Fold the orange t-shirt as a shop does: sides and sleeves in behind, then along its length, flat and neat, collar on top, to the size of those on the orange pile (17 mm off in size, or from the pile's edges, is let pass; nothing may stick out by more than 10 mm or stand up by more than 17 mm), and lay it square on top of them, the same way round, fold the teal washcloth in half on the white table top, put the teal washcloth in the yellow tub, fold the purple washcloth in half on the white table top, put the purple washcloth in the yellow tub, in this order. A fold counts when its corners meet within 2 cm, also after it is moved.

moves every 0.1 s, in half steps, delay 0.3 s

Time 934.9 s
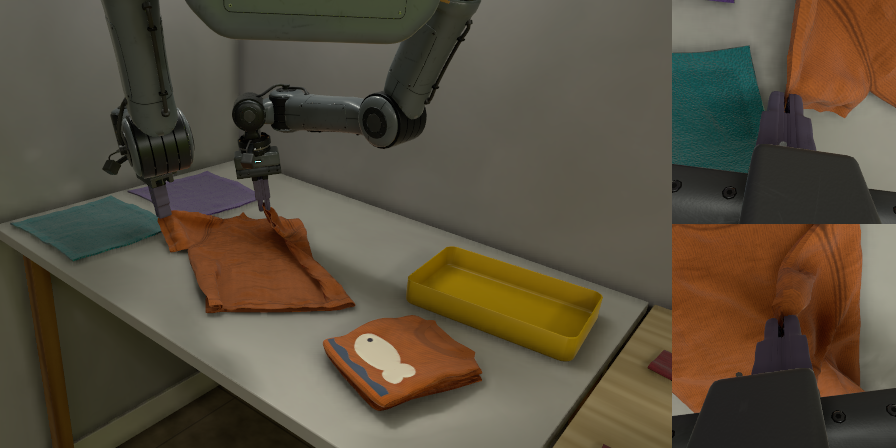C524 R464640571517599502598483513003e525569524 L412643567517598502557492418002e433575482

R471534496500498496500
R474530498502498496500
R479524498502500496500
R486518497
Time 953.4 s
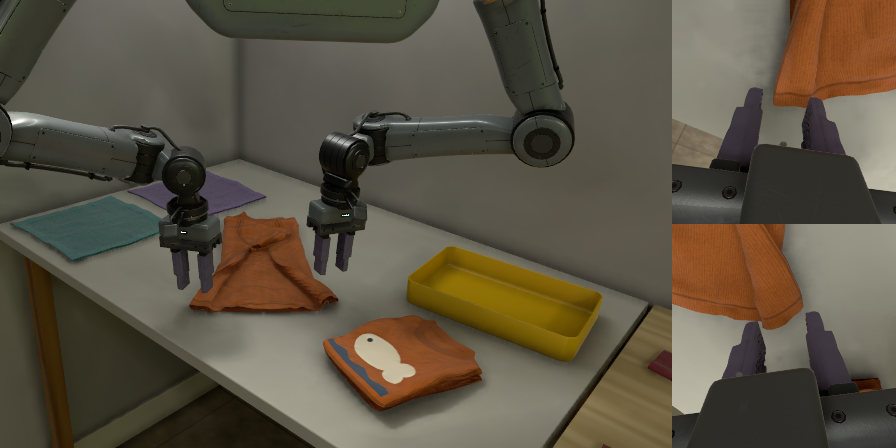C524 R503640505495600496584506554036e585566498 L443647496506600498596494472035e384560438

R504544505 L500520500
R505534503 L503514499
R504520502 L502506501
R502510501 L500502500
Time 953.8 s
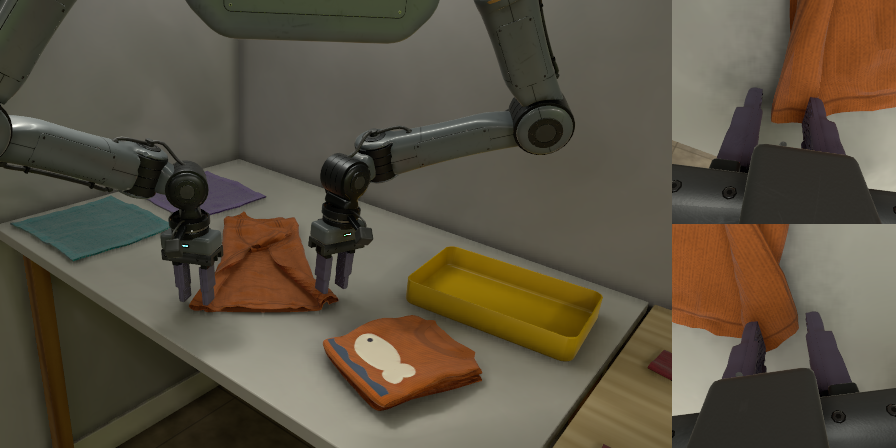C524 R504651506494600495579507561036e587564510 L443654495506600498596494472035e382560442

hold
hold
hold
R500502500 L500502500
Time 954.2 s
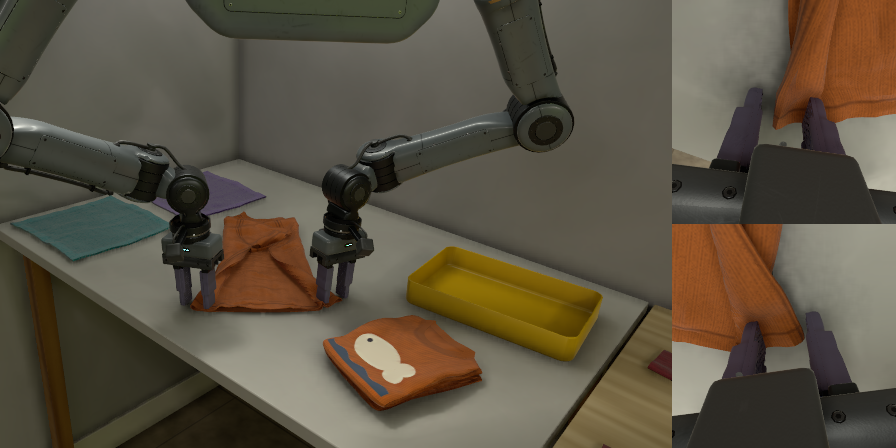C524 R504654506494600495579508561036e587564511 L443655496506600498596494472035e383560442

L500504500
R498504499 L500504500
R500506500 L501504498
R500504500
L500502500
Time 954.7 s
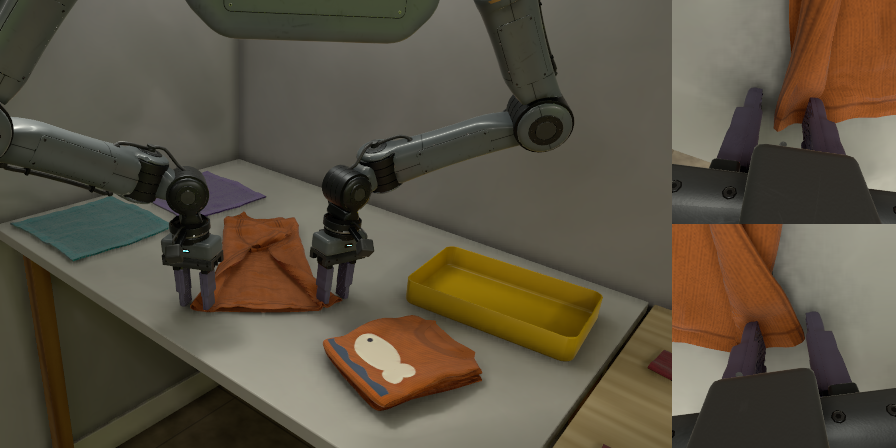C524 R504655506494600495579508561036e587564511 L443655496506600498596494472035e382560443

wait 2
R501502498501500498495 L500502500500500500495
R499502497 L503502499
R496502495500500500490 L506502496500500500490
R495502493 L509502496
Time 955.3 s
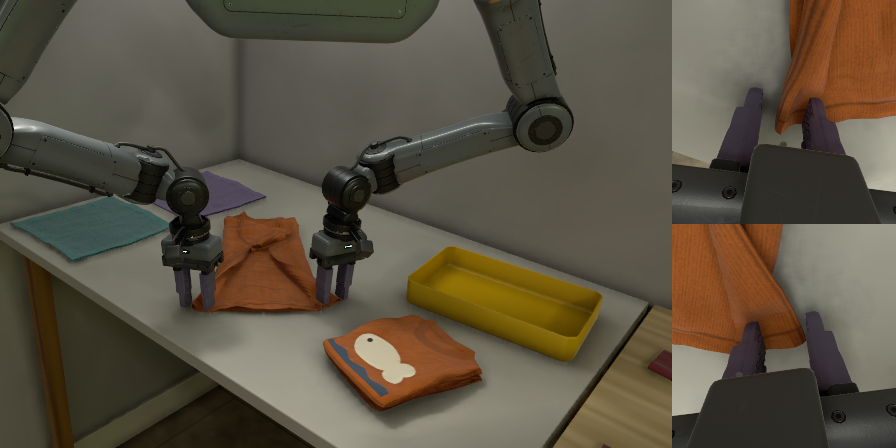C524 R504655506494600495579508561036e587564511 L443655496506600498596493472035e382560443

R496502494500500500494 L508502497500500500490
R494504495 L505504498
R496504495501498498496 L505504498500500500495
R496502495 L505504498
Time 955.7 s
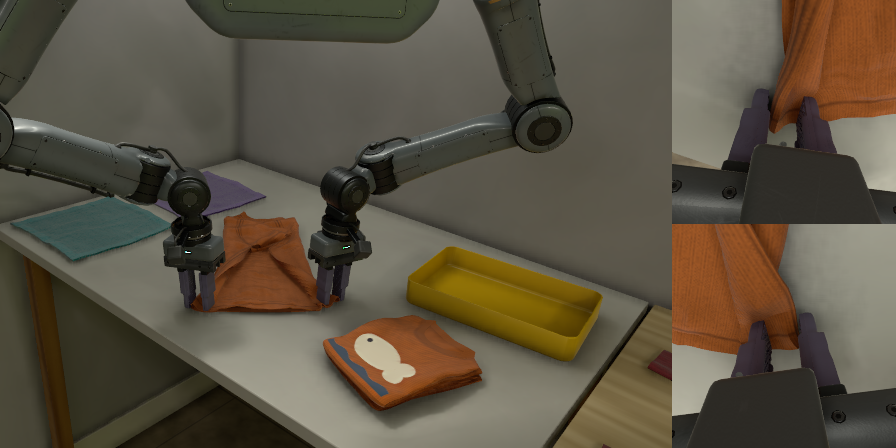C524 R503655506494600496579508560026e586564511 L444655495507600498596493472025e383561443

R496504495500500500494 L505504498500500500495
R496504494 L508504497
R497504496 L506504496499500502497
R498504495499500497497 L506504496
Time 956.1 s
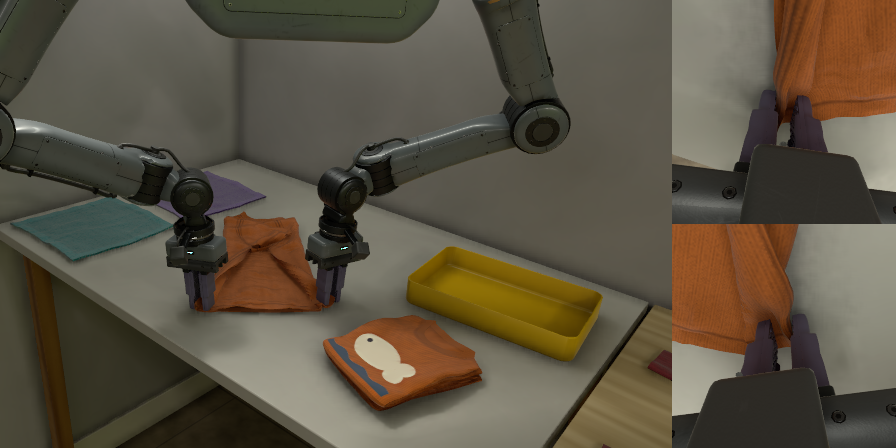C524 R502655505494600496579507561016e586564511 L445655495507600498596493472015e383561443

R497504496 L503504499500500500500
R501504498500500500503
R501504498500500500495
hold
